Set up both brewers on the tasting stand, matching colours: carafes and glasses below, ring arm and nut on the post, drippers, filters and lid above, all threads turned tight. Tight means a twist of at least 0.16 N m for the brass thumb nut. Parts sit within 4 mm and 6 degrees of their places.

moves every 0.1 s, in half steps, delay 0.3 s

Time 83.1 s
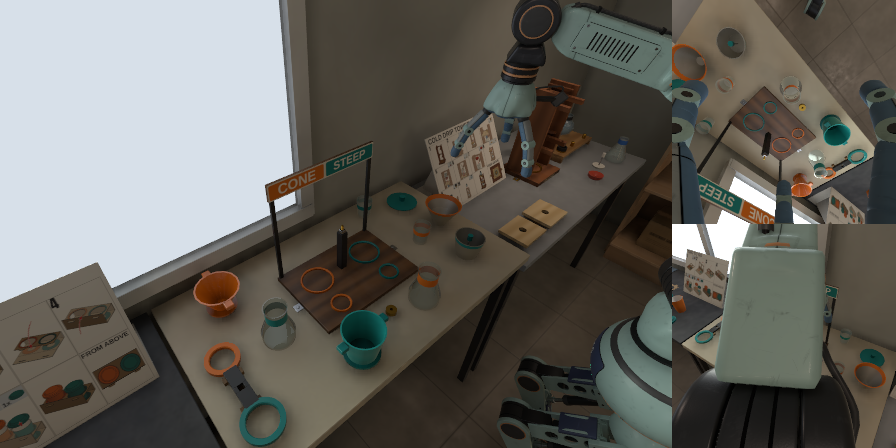C540 R582602424500600500445500417142t500418647i571541647m429541647e658568394

hold
B501501499
B505505496
B510511491
B515517486
B520521483
B524525480
B527528477
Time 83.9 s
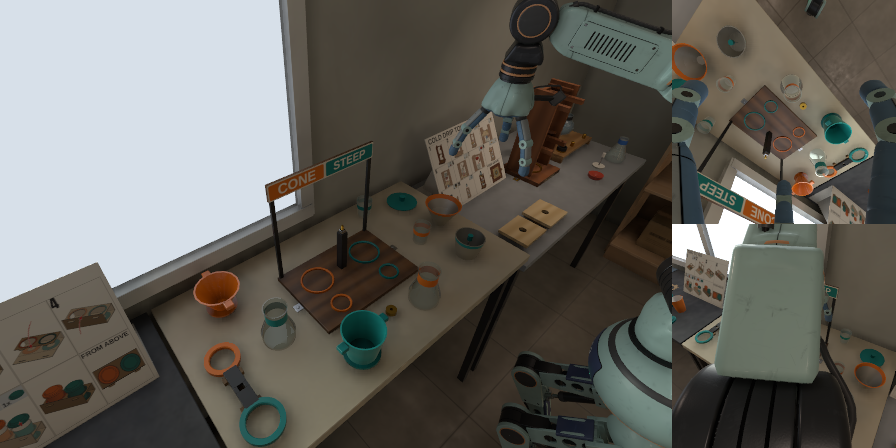C540 R580601425500600500444500417142t500418647i571541647m429541647e655568393

B529531474
B531534472
B533535471
B534535470
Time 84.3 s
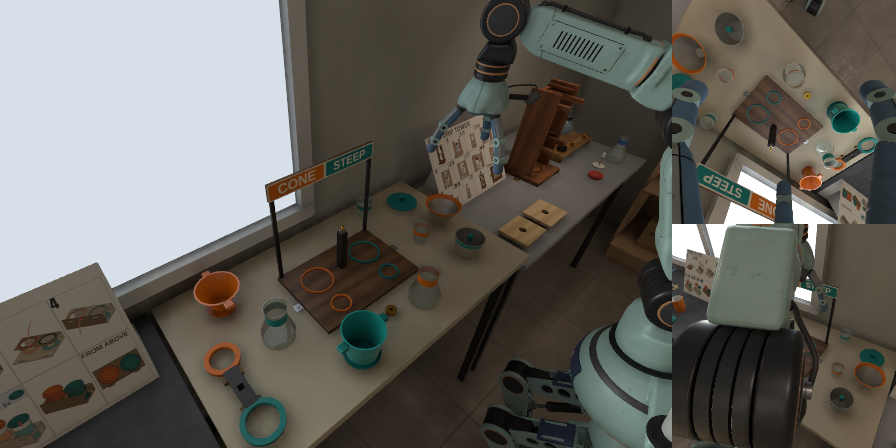C540 R568601428500600500439500421142t500418647i571541647m429541647e641568392

B534535470
B532534472
B530532474
B528529475
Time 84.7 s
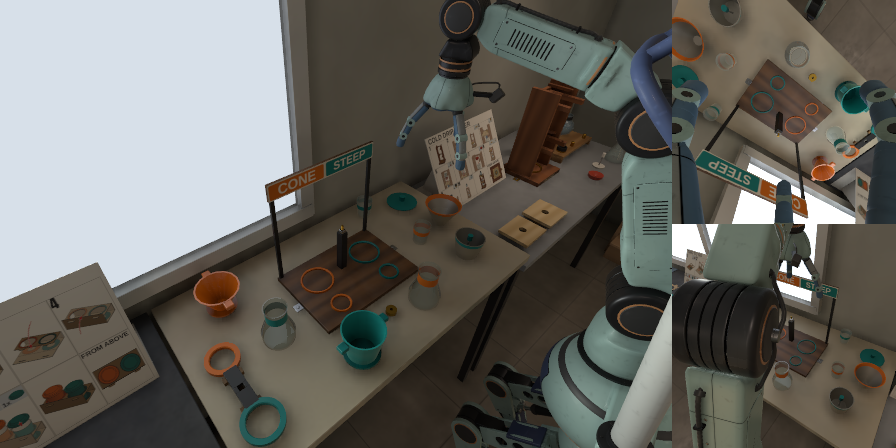C540 R552601433500600500432500427142t500418647i571541647m429541647e622568391

B524525478
B520522482
B516518486
B512512490
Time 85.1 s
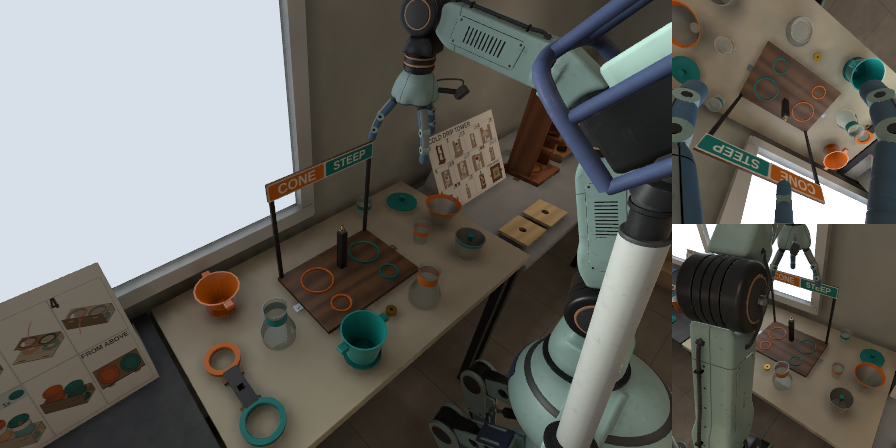C540 R537602439500600500426500432142t500418647i571541647m429541647e604568392

B507507494
hold
hold
R509514493500498500500t500503500i497498500m503498500
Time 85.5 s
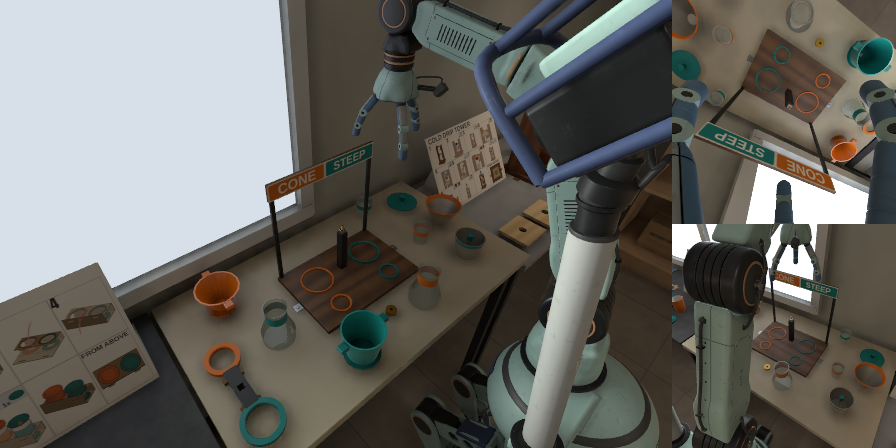C540 R529602444500600500423500436142t500418647i571541647m429541647e593568393

R515534488500496500500t500512500i490494500m510494500
R527560477500492500500i490494500m510494500
R540580468500488500500t500510499i491495499m509495499
R546592465500486500500t500507499i491495499m509495499
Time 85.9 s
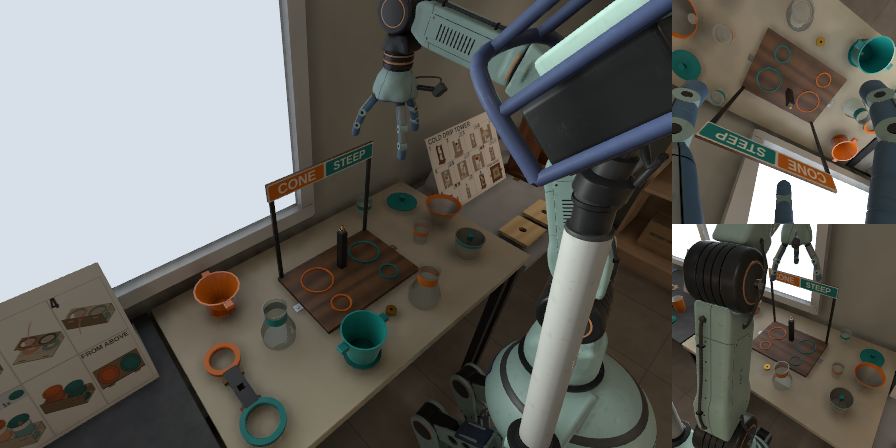C540 R530603444500600500423500436142t500419647i570540647m430540647e594567392

R546598463500486500500t500506500i490495500m510495500
R547602461500486500500t500505500i489494500m511494500
R549602461500486500500t500506500i489494500m511494500
R550602461500486500500t500507500i496497500m504497500
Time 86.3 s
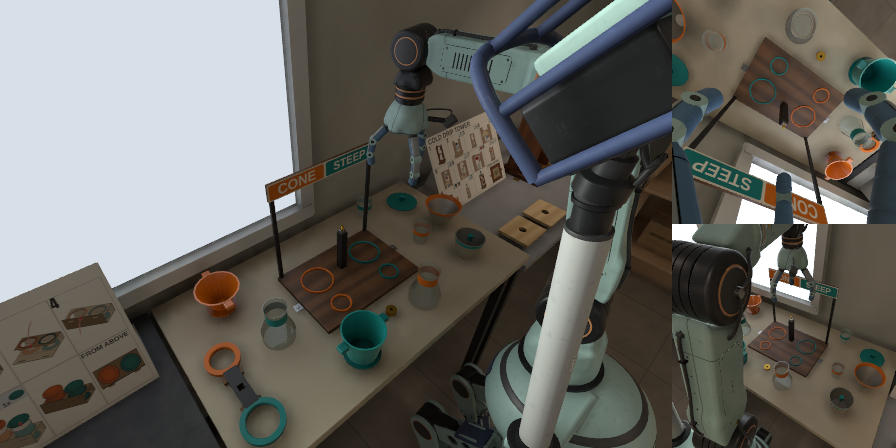C540 R537619438500600500429500430117t500433646i557533647m443533647e605563384

R548602463500486500500t500508500i496497500m504497500
R546604463500486500500t500509500
R544604465500486500500t500500501i495497500m505497500
R538602468500488500500t500510500i481489497m519489497
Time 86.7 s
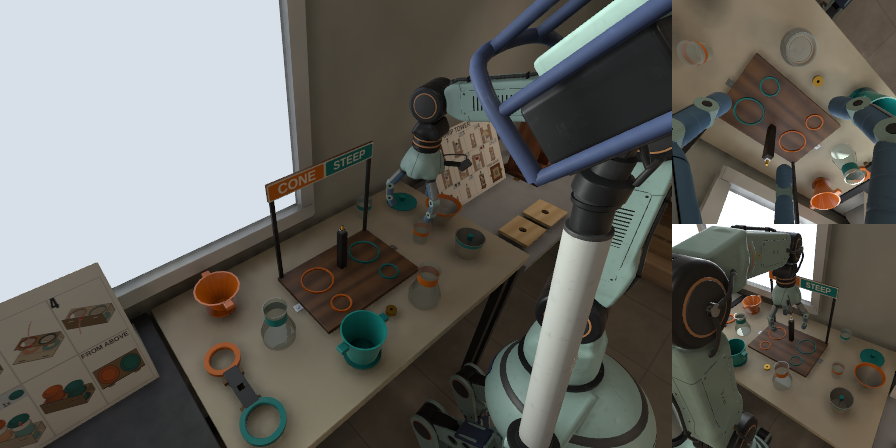C540 R548642429500600500437500423094t500440646i546527646m454527646e614562376

R531596473500490498500t500503500i499500500m501500500
R520576484500494498500
R509548493500496500500t500499500
R504524496i505503500m495503500
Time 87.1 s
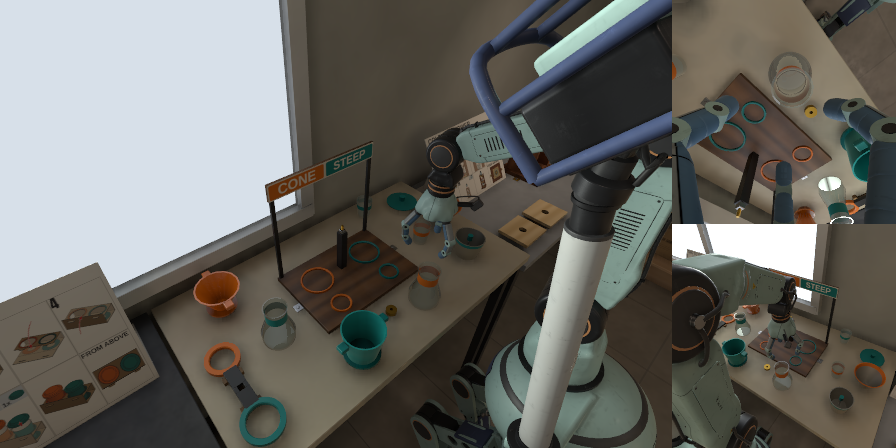C540 R557665422499600500445500416080t500446647i540523646m460523646e617561373

Ri502501500m498501500
hold
hold
hold
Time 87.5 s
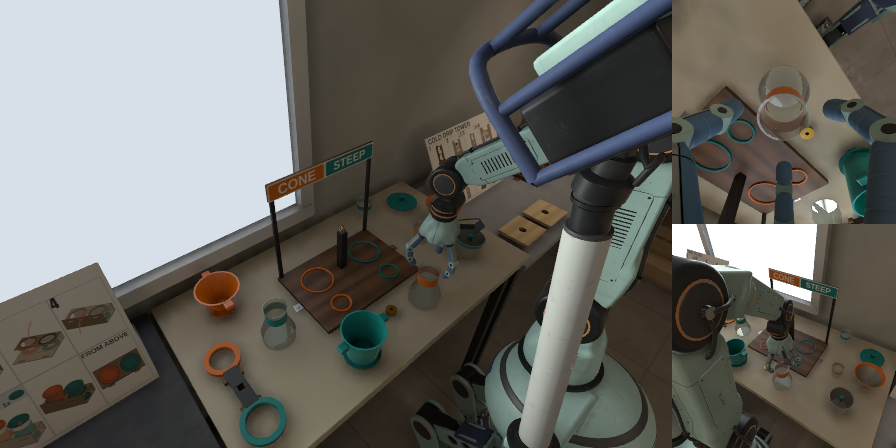C540 R560677419500600500448500414082t500450647i542525647m458525647e614562376

hold
R498500502
hold
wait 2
R500526498
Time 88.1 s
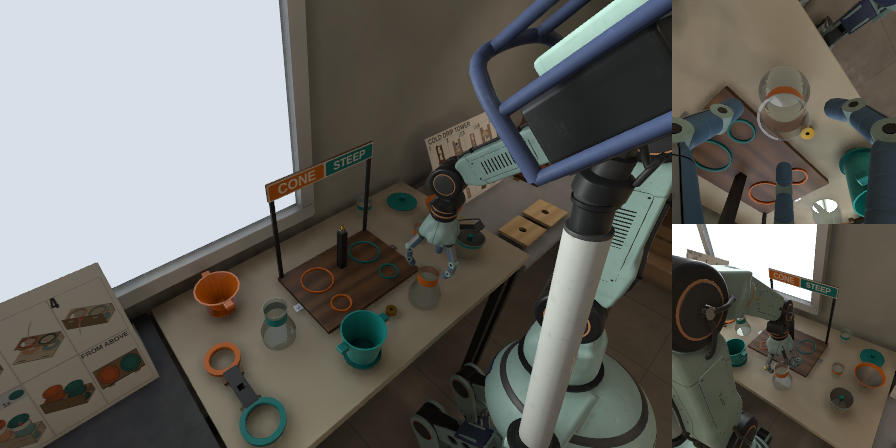C540 R560677419500600500448500415084t500450647i543525647m457525647e614562376

R500550498
R500550500
R500538500
R500526498
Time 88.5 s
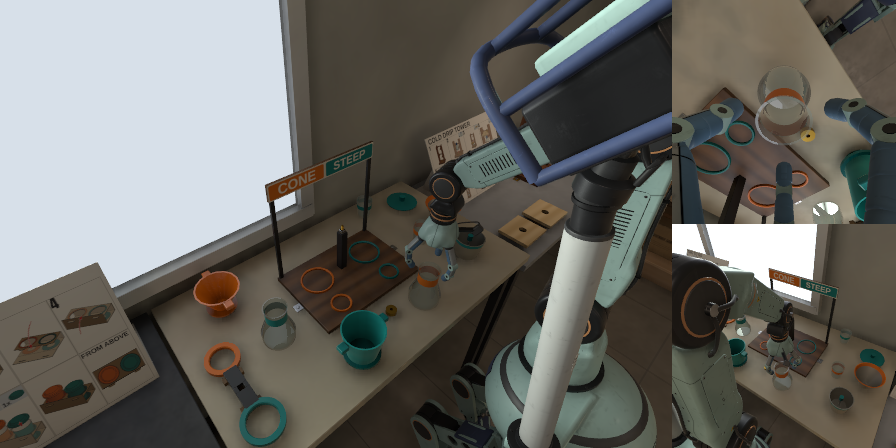C540 R560680419500600500448500415084t500450647i543525647m457525647e613562377

R500516500
hold
R500502500
hold
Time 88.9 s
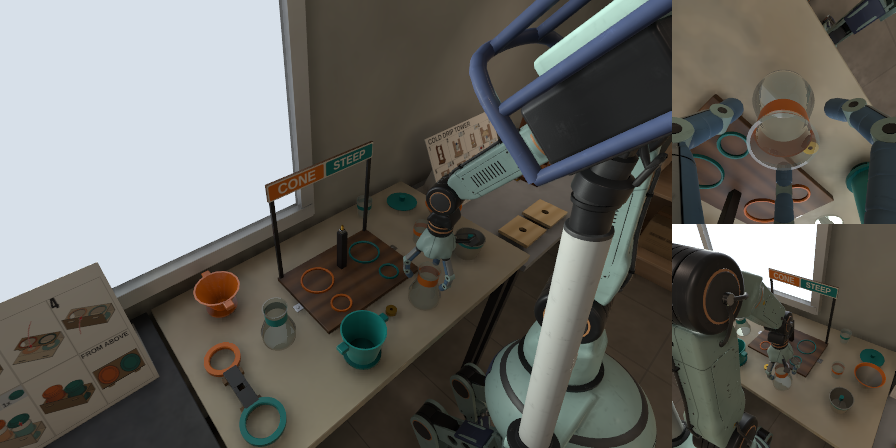C540 R560688419500600500448500415084t500450647i543525647m457525647e607563381

hold
Rt500506500i495497500m505497500
Rt500512500i490494500m510494500
Rt500512500i490494500m510494500
Rt500512500i490494500m510494500
Rt500512500i490494500m510494500
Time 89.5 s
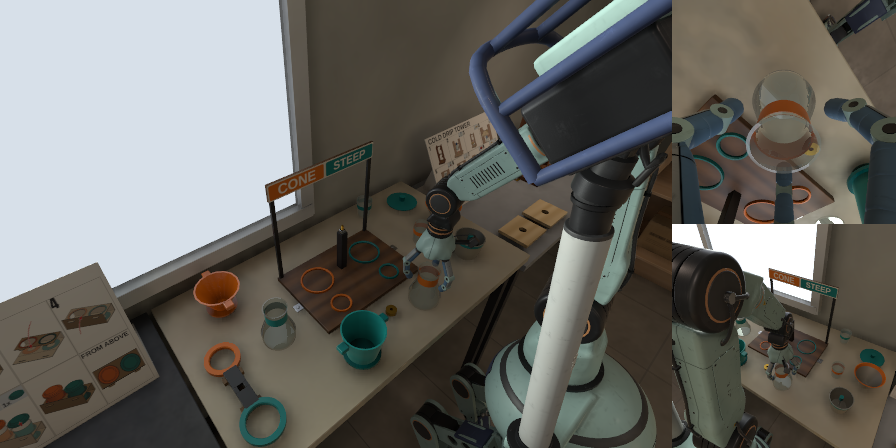C540 R560688419500600500448500415082t500451647i542525647m458525647e607563382

Rt500503499i497498499m503498499
Rt500507497i491495497m509495497
Rt500513495i485491494m516491494
R500496500t500517494i480489492m521488492
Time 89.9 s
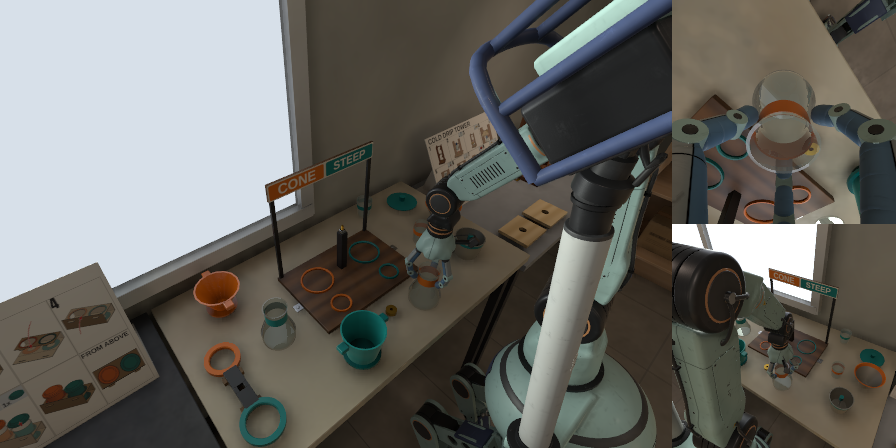C540 R560688419500600500448500415053t500467647i530518647m470517647e607563382

R496482502
R486466502t500515495m519488492
R459452504
R431444507
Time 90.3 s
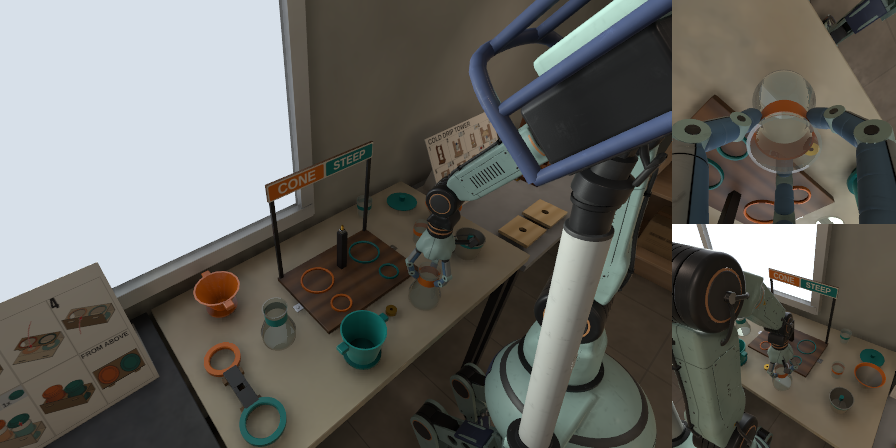C540 R560688419500600500448500415047t500469646i528516646m472516646e607563382

R406452512
R390462516
R381472517
R379478517i482488492
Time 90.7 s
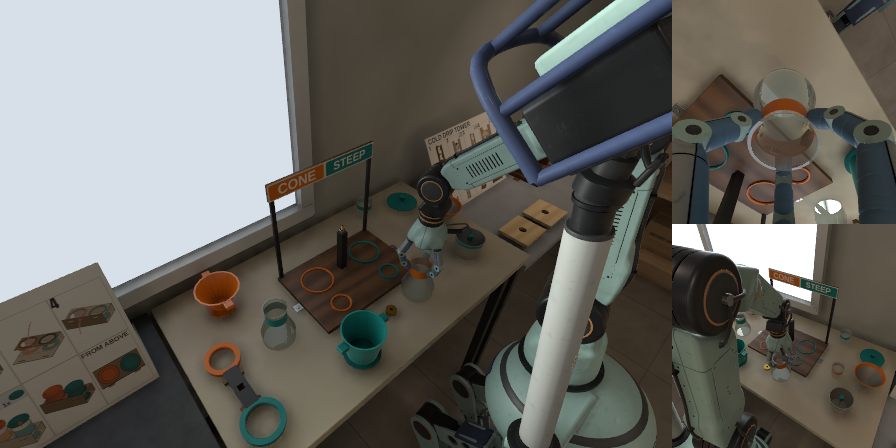C540 R552679420500600500448500415046t500469646i527516646m472515646e608563381

R379484517
R379488519
R381492523
R382500527
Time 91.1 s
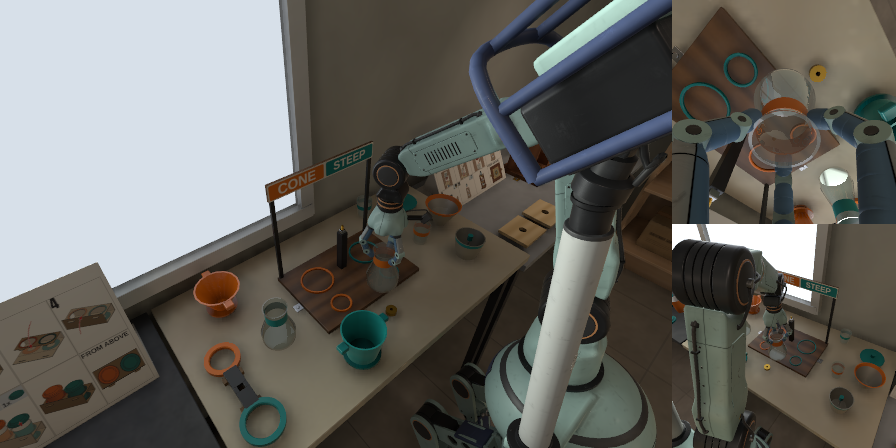C540 R527672423501600500448500415046t500469646i527516646m472515646e594567389

R394514531
R412528531
R439534526
R468532517
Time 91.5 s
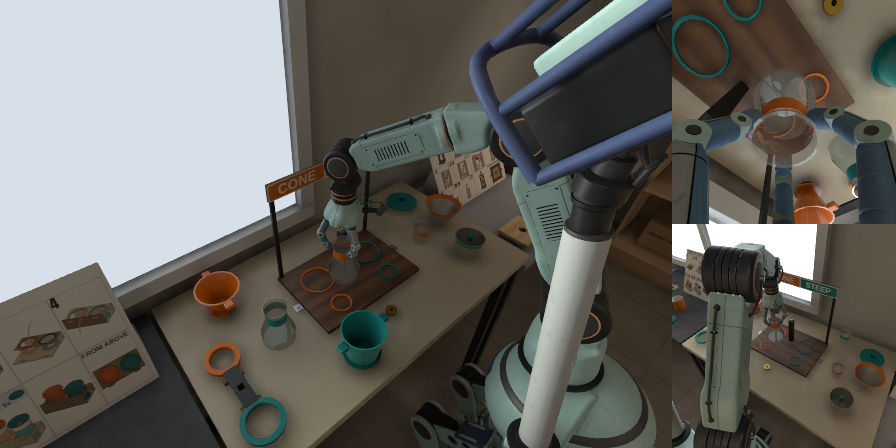C540 R500670428501600500448500415046t500469646i527516646m473515646e574576397

R489520509i483487492m519490492
R498506502
hold
hold
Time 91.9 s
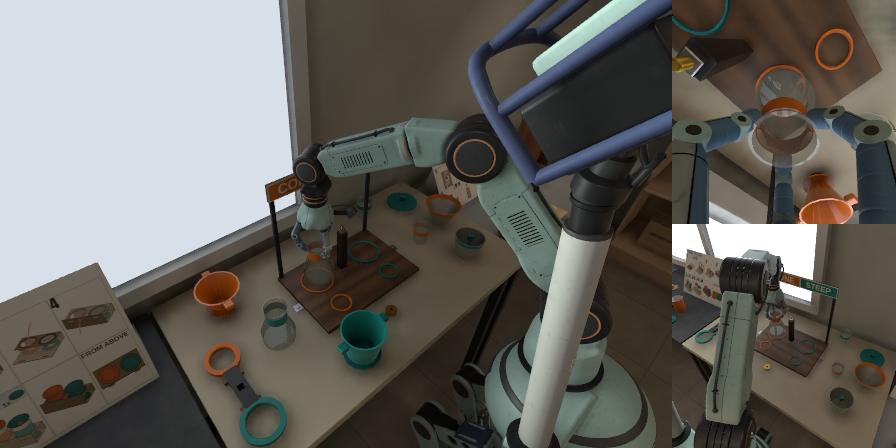C540 R486677433501600500448500415046t500469646i527516646m473515646e562587401

R498512502
R498524504
R498524502
R500516500
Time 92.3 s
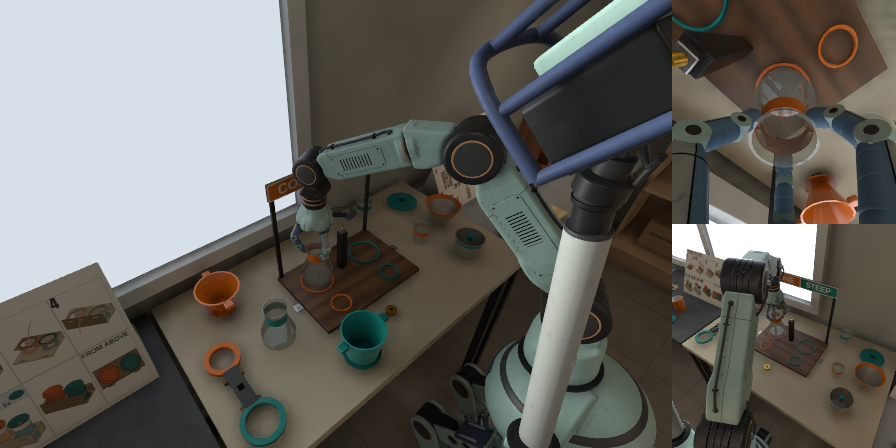C540 R486678433500600500448500415046t500469646i528515646m473515646e561587402

R500510500
R500506500
hold
hold
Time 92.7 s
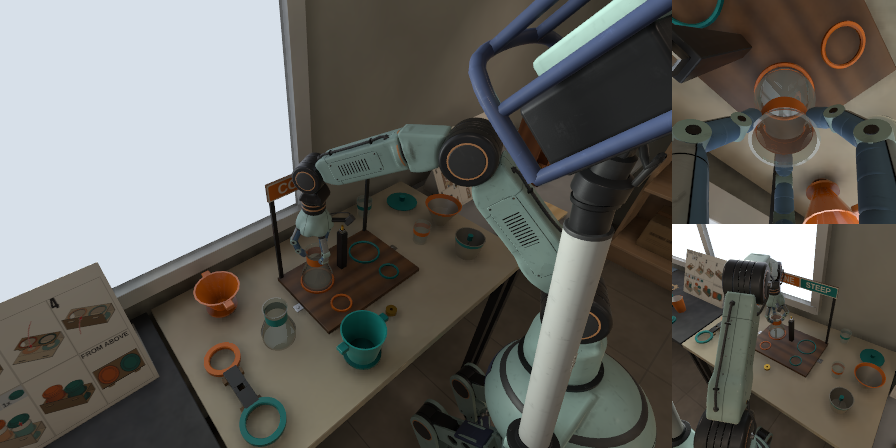C540 R485683434500600500448500415046t500469646i528515646m473515646e560589402

Rt500508498i490494497m509494497
Rt500499500i499500500m500499500
Rt500498500i502501500m498501500
Rt500496500i503502500m497502500
Rt500489500i509505500m491505500
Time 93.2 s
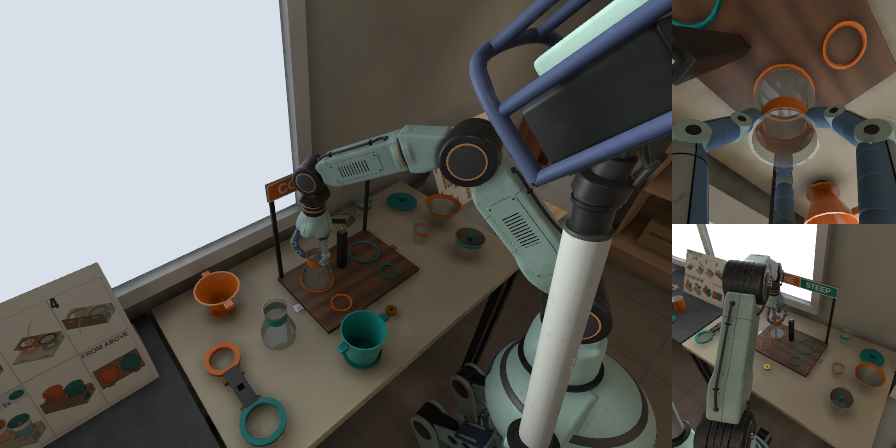C540 R485683434500600500448500415047t500469646i528515646m473516646e560589402

R500500500t500483500i515509500m484509500
R500484500t500486500i512507500m487507500
R500466498i507505500m492504500
R497452488
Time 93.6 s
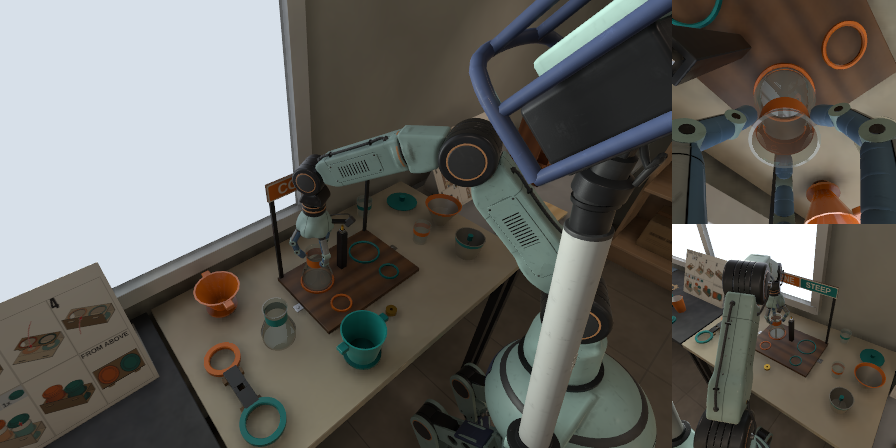C540 R485684434500600500448500415061t500461646i534519646m467519646e560589402

R489446475500502500500
R477452449500506500500
R466462428500510500500
R455478413500512500500
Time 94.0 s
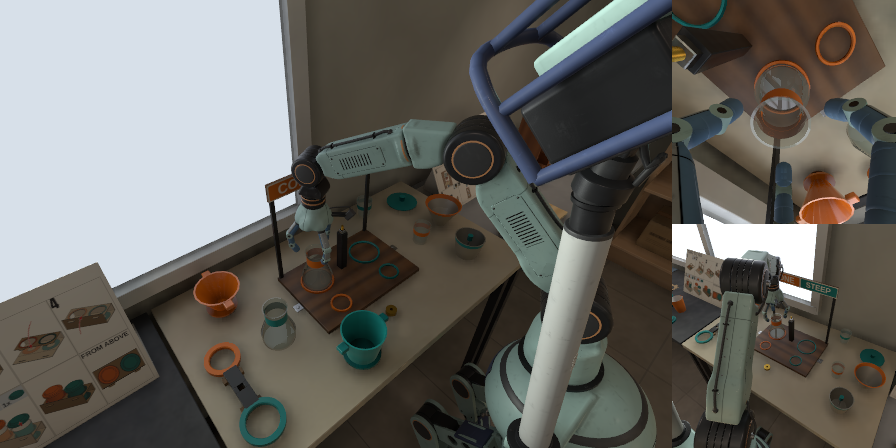C540 R485676432500600500448500415083t500450646i543525646m457524646e561587401

R448490404500512500500
R446500402498514500500
R446508404498514500500
R451520412498512500500
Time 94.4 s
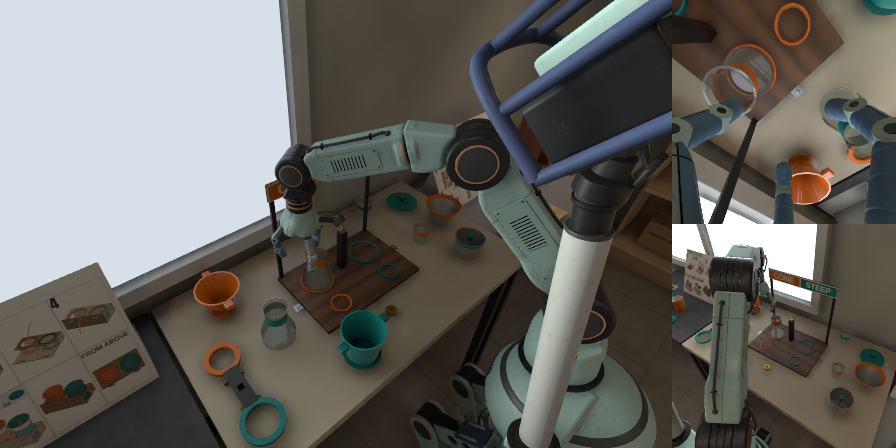C540 R477669416500600501441500419084t500450646i543525646m457524646e560586395

R458530423500512500500
R472534447500508502500
R483530470500504502500
R493516489
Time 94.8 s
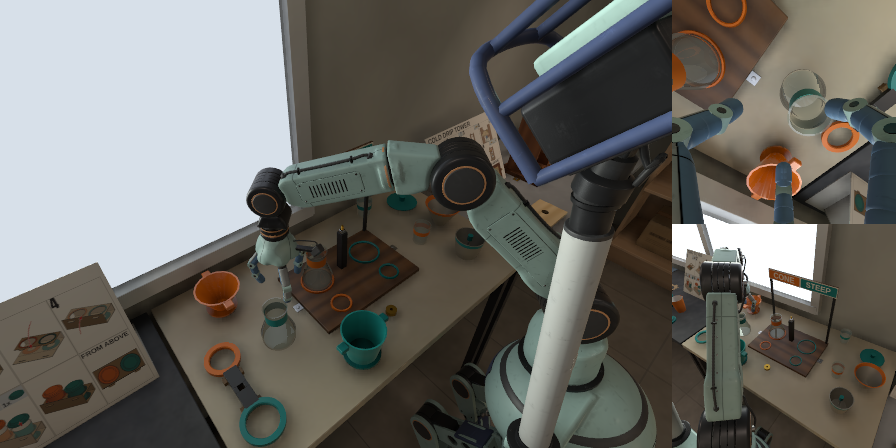C540 R466671395500600500434500425084t500450646i543525646m457524646e551591388

R498506498
hold
hold
R500526500
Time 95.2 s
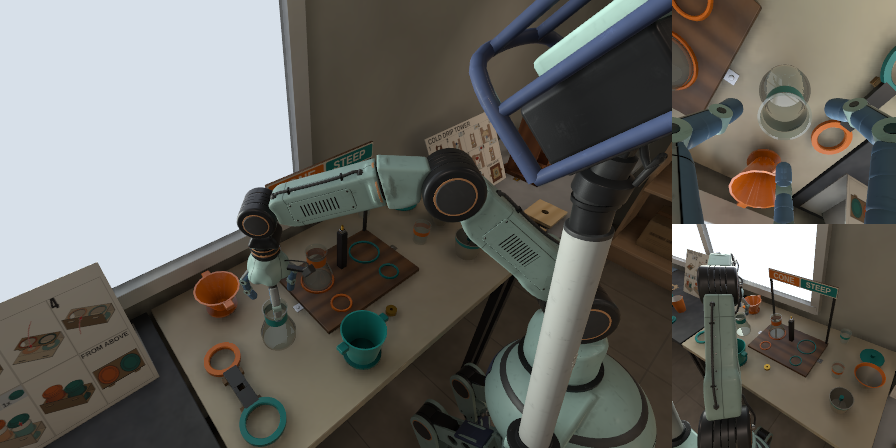C540 R463676390500600501431500427084t500450646i543525646m457524646e547594384

R500550498
R500552498
R500540500
R502526500
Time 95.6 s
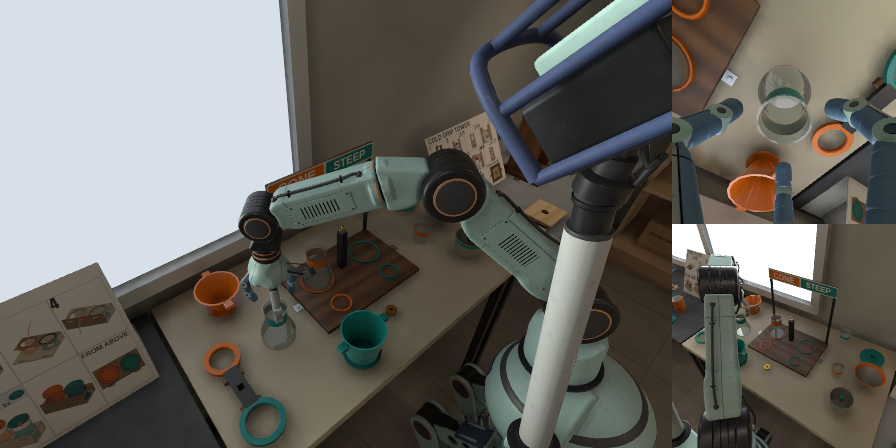C540 R463680389500600500432500427084t500450646i543525646m457524646e547595385

R500516500
hold
hold
hold
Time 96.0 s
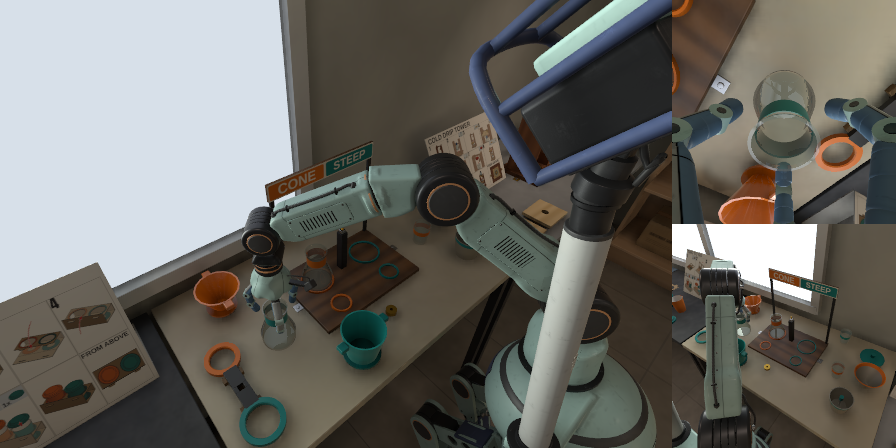C540 R463688389500600500432500427084t500450646i543525646m457524646e545597385

Rt500512501i490494501m511494501
hold
Rt500512500i490494500m510494500
Rt500513500i489494500m511494500
Rt500506500i495497500m504498500
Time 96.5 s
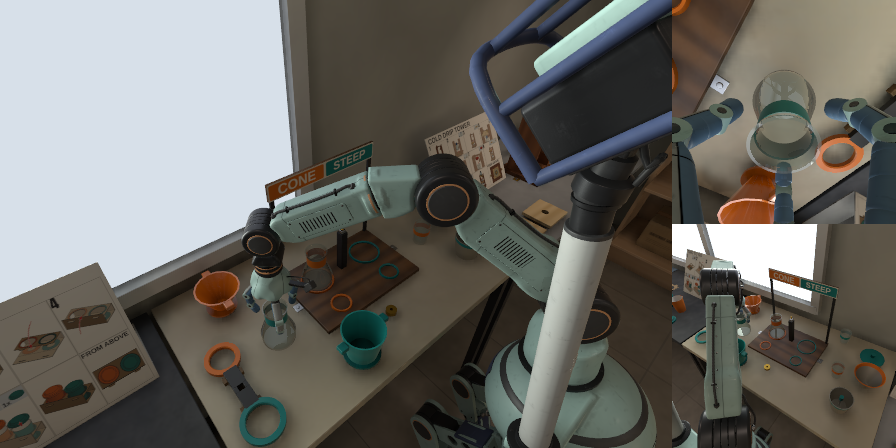C540 R463688389500600500432500427080t500452646i542524646m459524646e545597385

Rt500506498i493496498m507496498
Rt500509496i488493495m513492495
Rt500515494i481489492m520488491
R504490500t500515495m520488492
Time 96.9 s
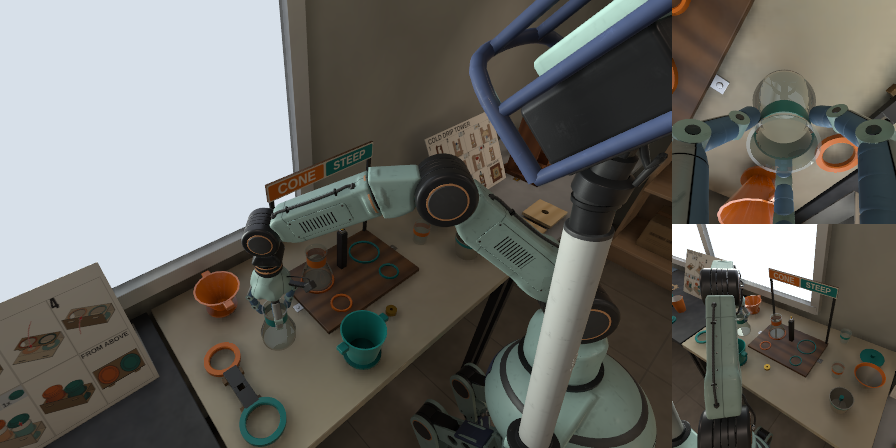C540 R463688389500600500432500427052t500467647i529517647m470517647e545597385

R508474503
R525458511498496500500
R550450526498492500500
R576450538500490500500
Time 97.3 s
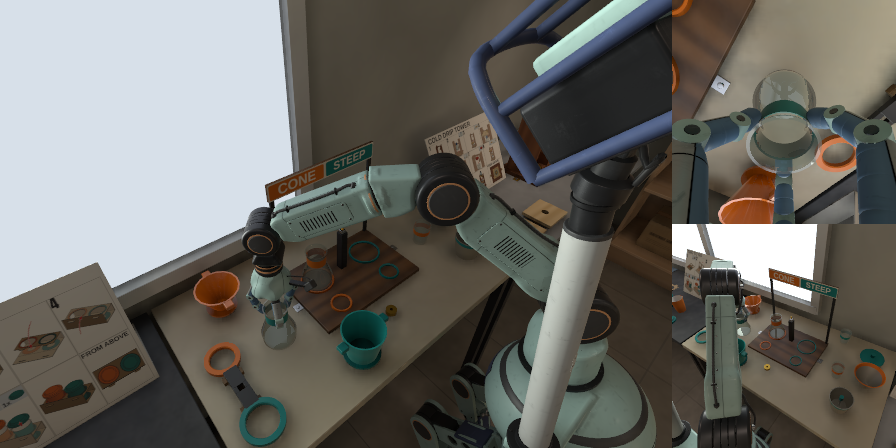C540 R463687389500600500432500427048t500468646i528516646m472516646e545597385

R593458548500488500500
R603466553500488498500
R604474558500490498500
R604478564500492498500
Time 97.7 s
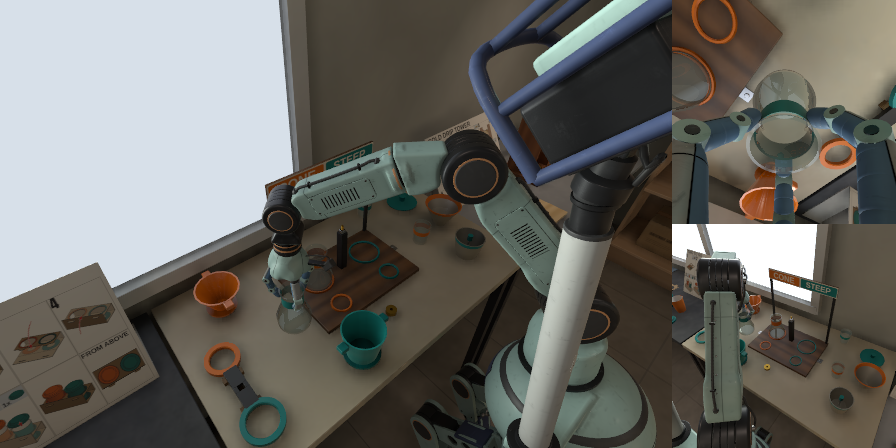C540 R476677396499600500436499423048t500468646i528516646m472516646e555587387

R599482571500494498500
R592486580500496498500
R585490590
R576492599
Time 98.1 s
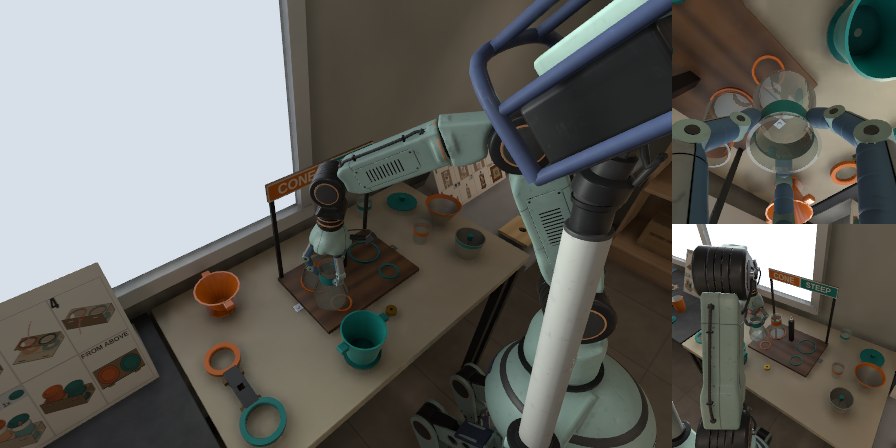C540 R498672409499600499442499419048t500468646i528516646m472516646e573575391

R567494604502504498500
R557498609502508498500
R542504613502512498500
R522514613502514498500
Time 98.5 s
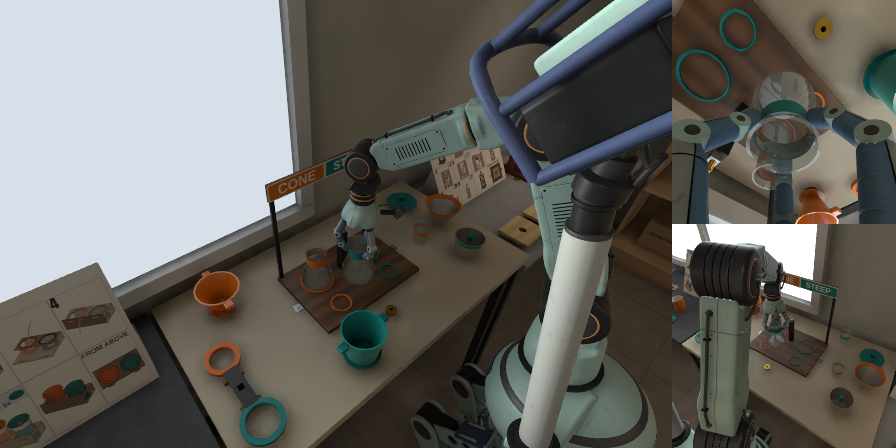C540 R517670432499600499442499419048t500468646i528516646m472516646e586570394

R502524607500514500500
R491532585500512500500m519488492
R488534553502508500500
R493526525
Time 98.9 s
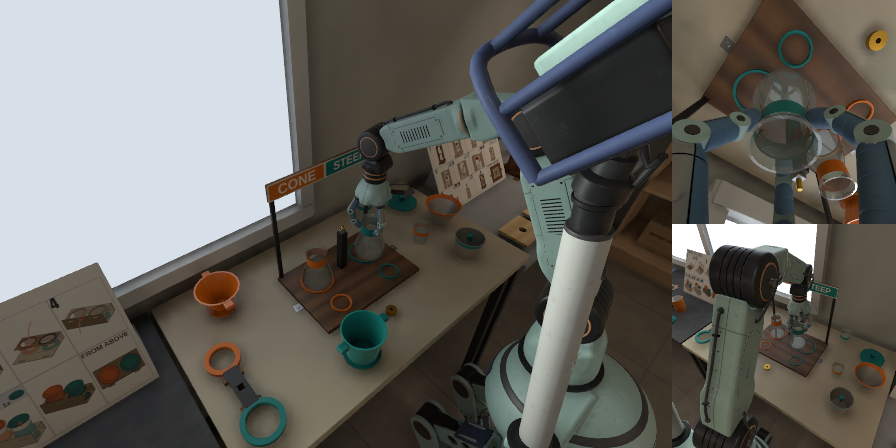C540 R523672452500600499436499424048t500468646i528516646m472516646e585573400

R497510510502502500500
hold
hold
hold
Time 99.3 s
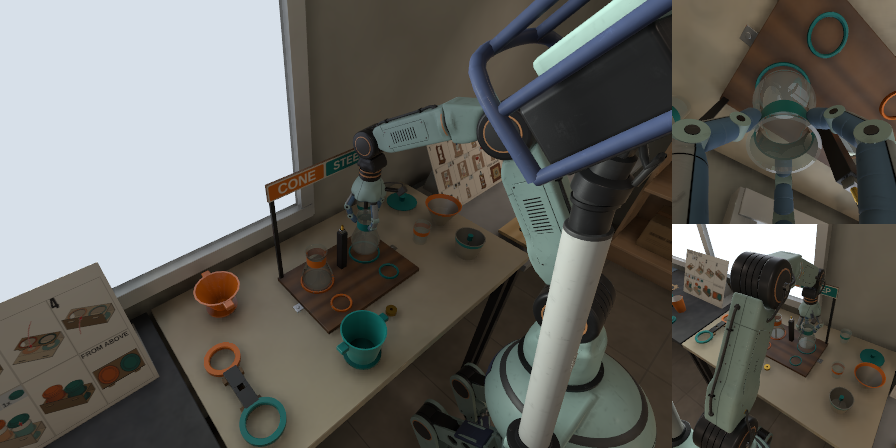C540 R521678463500600499432499427048t500468646i527516646m471516646e579579409

R498518500
R498532502
R500532502
R500522500
R500512500
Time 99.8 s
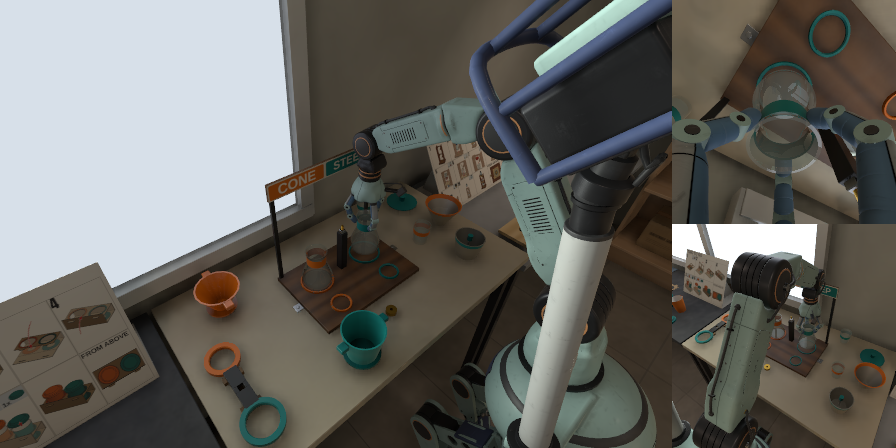C540 R521679463500600500432500427048t500468646i527516646m471516646e578580409

R500506500
R500502500
hold
hold
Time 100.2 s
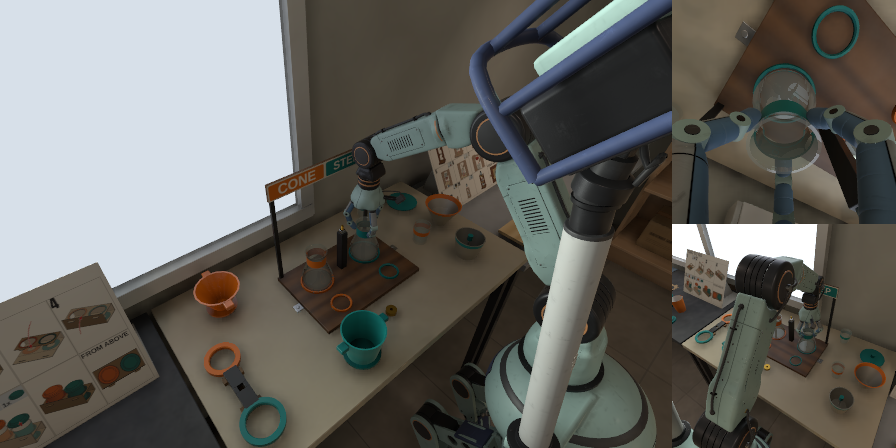C540 R521685463500600500432500427048t500468646i527516646m471516646e577581411

R500502500t500507498i491495497m510494497
Rt500499500i499500500m501500500
Rt500498500i502501500m498501500
Rt500496500i503502500m497502500
Rt500490500i509505500m491505500
R500498500t500488500i511507500m490506500
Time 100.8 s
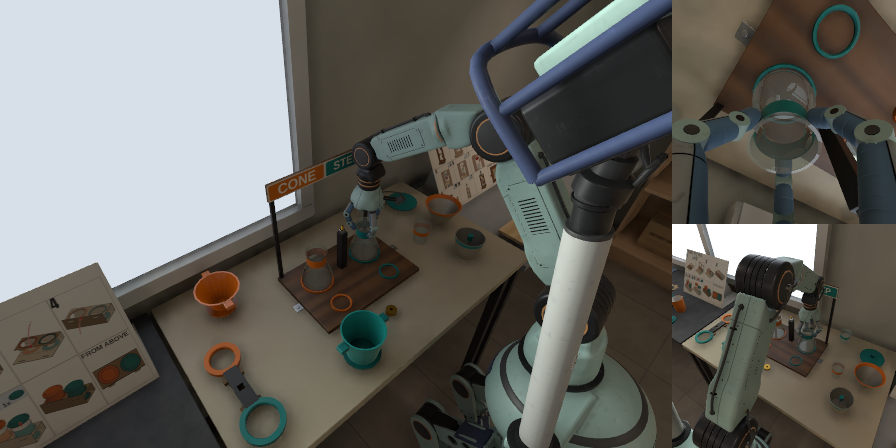C540 R521685463500600500432500427050t500467646i528516646m471517646e577582411

R500480500i509505500m492505500
R502462500
R513448507500502500500t500499501i501501501
R530444517
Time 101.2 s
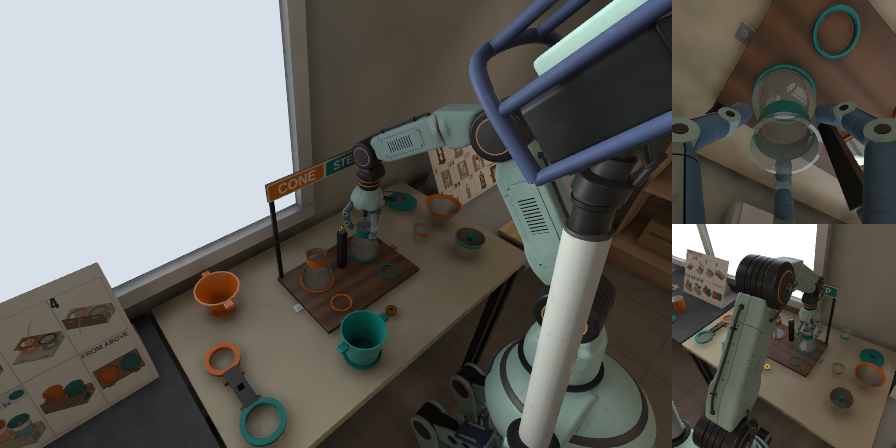C540 R521685463500600500432500427071t500456646i537522646m462521646e577582411

R557454528500504500500
R580470539500506500500
R597488553500508498500
R596504561500508498500
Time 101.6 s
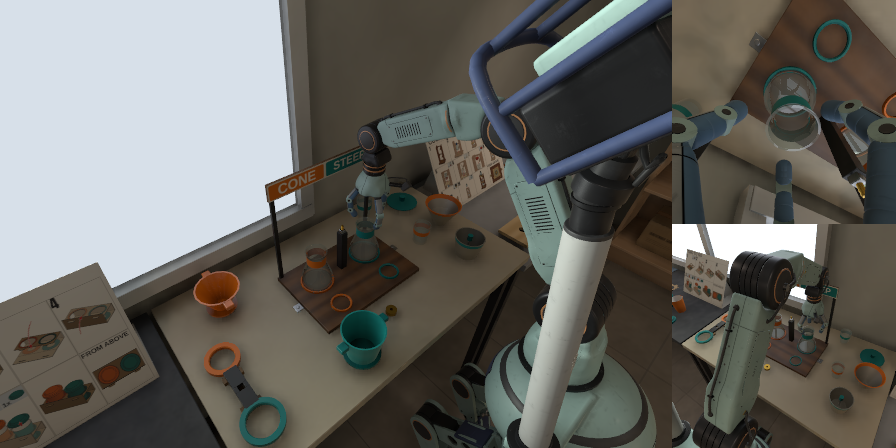C540 R528673466499600500430500428076t500454647i540523647m460523646e583577408

R573514568500508498500
R542518573500506500500
R501522581500504500500
R468524591
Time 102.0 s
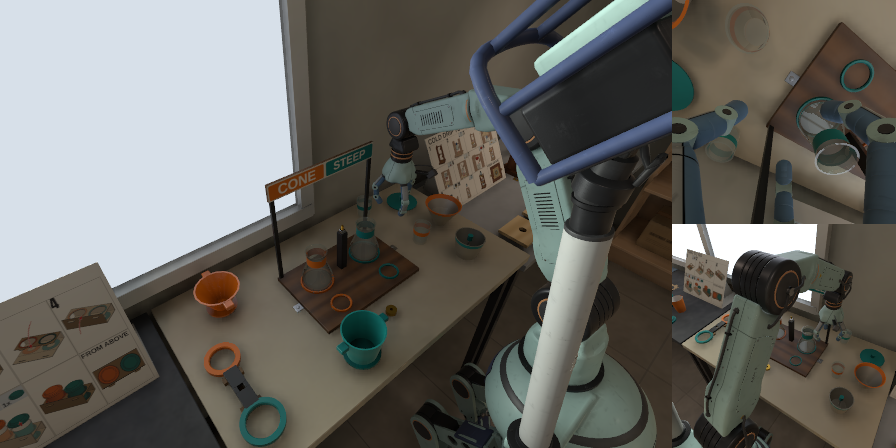C540 R545672477500600500427500432076t500454647i540523647m460523646e588576409

R441528594502498498500
R426532590502494498500
R419538580502494500500
R424544568502496502500
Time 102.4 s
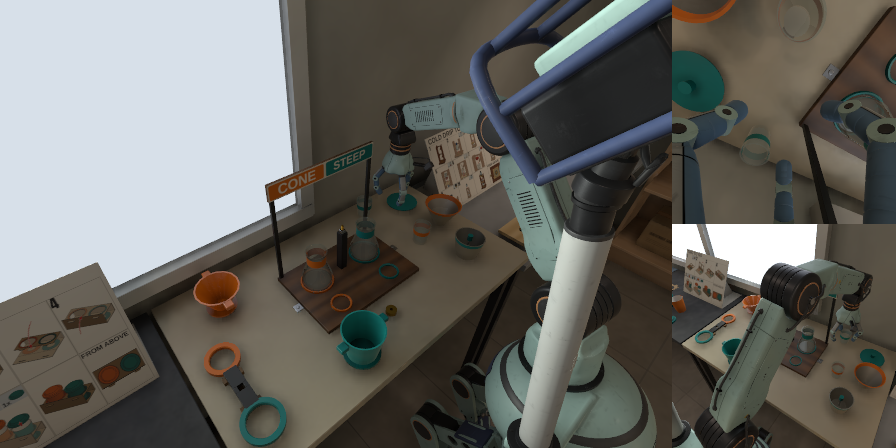C540 R543677496500600499425499434076t500454647i540523647m460523646e585585422

R443544546
R467536523
R483520508
hold
